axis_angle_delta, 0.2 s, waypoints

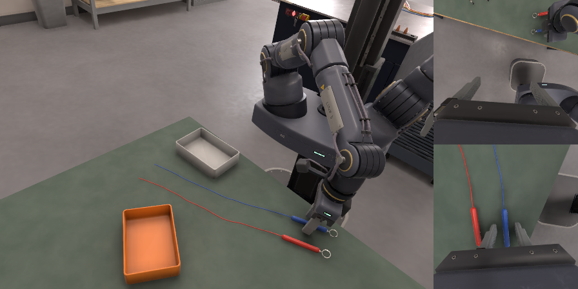R 489 155 15, 4 -17 -98, -97 -25 0, 40. L 321 333 266, 0 0 -100, 0 -100 0, 110. Camera 1031 216 630, -64 -42 -64, -60 79 8

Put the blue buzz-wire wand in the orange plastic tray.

right position: 0.0 0.0 0.0; gripper: 0.5
left position: 0.0 0.0 0.0; rotation: 0.72 -0.69 0.00 0.1
